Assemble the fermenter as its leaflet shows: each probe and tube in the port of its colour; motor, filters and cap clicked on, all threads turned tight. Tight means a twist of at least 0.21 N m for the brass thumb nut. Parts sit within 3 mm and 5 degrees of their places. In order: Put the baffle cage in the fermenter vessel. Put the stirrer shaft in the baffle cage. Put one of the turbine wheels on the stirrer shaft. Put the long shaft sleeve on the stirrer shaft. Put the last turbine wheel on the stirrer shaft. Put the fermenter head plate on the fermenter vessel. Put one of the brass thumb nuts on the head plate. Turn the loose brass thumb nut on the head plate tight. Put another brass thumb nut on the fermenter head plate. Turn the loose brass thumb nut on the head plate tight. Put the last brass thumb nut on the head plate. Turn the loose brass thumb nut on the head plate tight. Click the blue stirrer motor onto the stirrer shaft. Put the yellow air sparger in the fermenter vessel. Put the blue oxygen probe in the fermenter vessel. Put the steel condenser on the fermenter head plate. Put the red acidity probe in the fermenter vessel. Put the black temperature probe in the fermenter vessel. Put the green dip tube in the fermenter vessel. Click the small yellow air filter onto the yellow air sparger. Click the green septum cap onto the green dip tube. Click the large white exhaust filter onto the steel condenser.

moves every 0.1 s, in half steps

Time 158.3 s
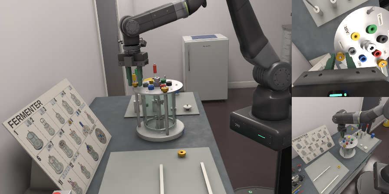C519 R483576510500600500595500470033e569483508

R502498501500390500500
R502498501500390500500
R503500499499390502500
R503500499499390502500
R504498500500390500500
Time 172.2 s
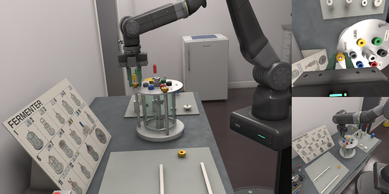C519 R483577510500600500600500493026e569483508

R503498499500516500500
R503498499500520500500
R504498500500520500500
R504498500500514500500
hold
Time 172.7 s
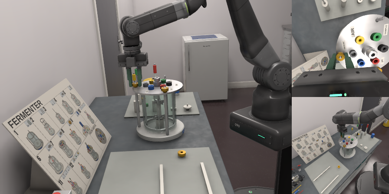C519 R483577510500600500598500482026e569483508

R504498501500506500500
hold
R504498501500504500510
R504498500500504500507
hold
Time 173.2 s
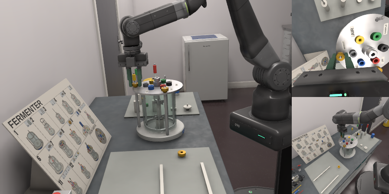C519 R483577510500600500598500481032e569483508

hold
R502498501
hold
hold
hold
R503480499
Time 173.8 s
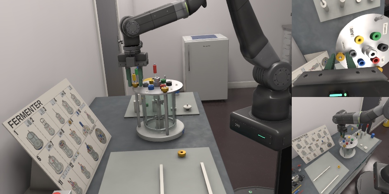C519 R484577510500600500598500479033e569483508

R503458497
R505440491502496501500
R512438479502490501515
R524460449500480500500
R534490423500468500500
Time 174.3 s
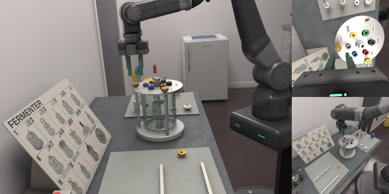C519 R486565504500600500599500487033e575480506

R541510406500458500500
R545518402500456500500
R546526404498454499500
R548538409498452499500
R548552420498448499500
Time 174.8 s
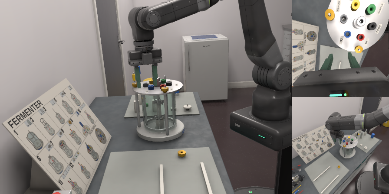C519 R496570481500600500597500524048e581478498

R551564430500444500500
R551574440500442500500
R552580449498438499500
R552584456497438501500
R553584458499440502500
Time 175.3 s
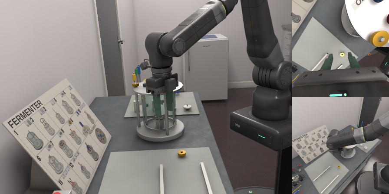C519 R510592463500600500566500575048e581480490

R549578463500444500500
R542570469498448499500
R534558474498458499500
R527544480500468500500
R518530488500480500500
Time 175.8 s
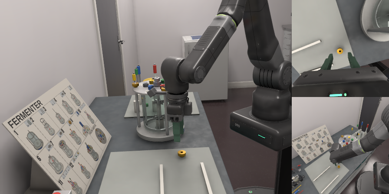C519 R520608455500600500530500595048e579484481

R510516495500490500500
R507506498500494500500
R504502500
hold
hold
hold
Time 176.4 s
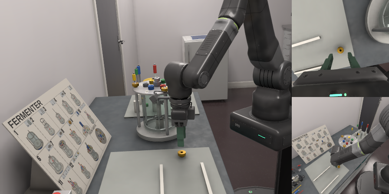C519 R522612453500600500522500597048e578485479

hold
hold
R499498504
hold
R501500503
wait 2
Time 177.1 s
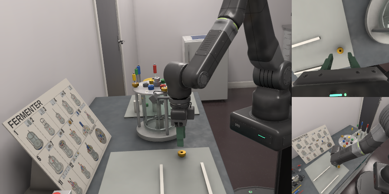C519 R521612454500600500522500597048e578485479

R502510501
R502524501
R502538501
R502546501
R502542501
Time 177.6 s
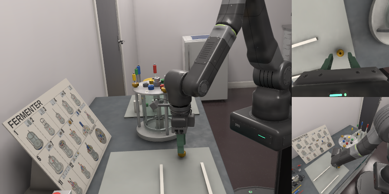C519 R521620453500600500522500597048e574489476

R502530501
R501518503
R501510503
hold
hold
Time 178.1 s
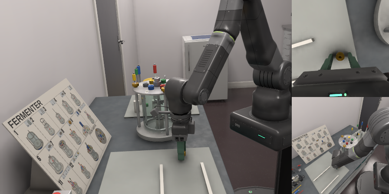C519 R521625454500600500522500597048e571491474

R500498500497500501475
hold
R502498501500500500500
hold
hold
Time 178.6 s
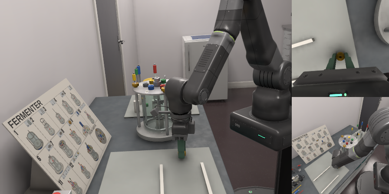C519 R522625453500600500522500597026e572491474

hold
R501500503500500500495
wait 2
R502482501
R501460503500498500500
R502428511500492500500
R505406521500486500500
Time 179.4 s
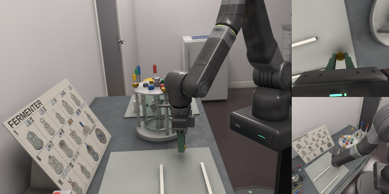C519 R522617454500600500520500598026e576487478

R508398535500478500500
R512400547500470500500
R511402554500466500500
R511404556500464500500
R507408559502462501500
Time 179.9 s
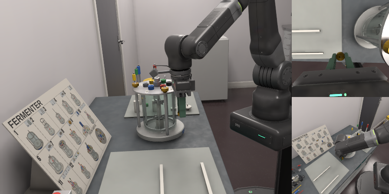C519 R524590466500600499492501600026e592475495

R506414562502462501500
R504424568501462498500
R500434573501462498500
R494450581502462501500
R489462588502462501500
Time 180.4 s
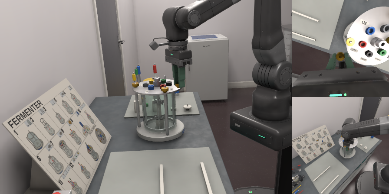C519 R524571485500600499458501591026e604470507

R483474592502462501500
R478482595502460501500
R477488598502460501500
R477492598500462500500
R478494595500464500500
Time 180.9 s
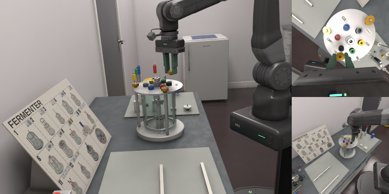C519 R519566511500600499428501570026e603470512

R479498588502466501500
R482504573502472501500
R488508553502480501500
R495512530502488501500
R498514512
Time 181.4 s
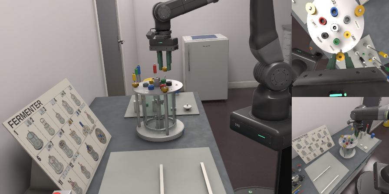C519 R515568528500600500414500552026e598471516

R501508503
hold
hold
R501500498
R501500498500498500500
R501504498
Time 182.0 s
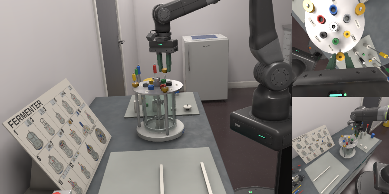C519 R514569529500600500414500551026e597471516

R501510498
R501514498
R503514499
R502514501
R502514501
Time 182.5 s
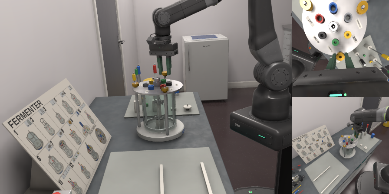C519 R514572529500600500414500551026e596472515

R502516501
R502514501
R502510501
hold
hold
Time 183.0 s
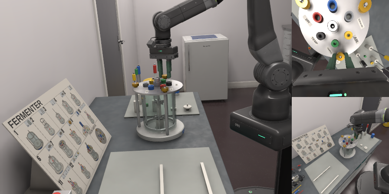C519 R514575529500600500414500551026e594472515

R502500501500526500500
R502500501500556500500
R502500501500584500500
R502500501500604500500
R502500501500614500500
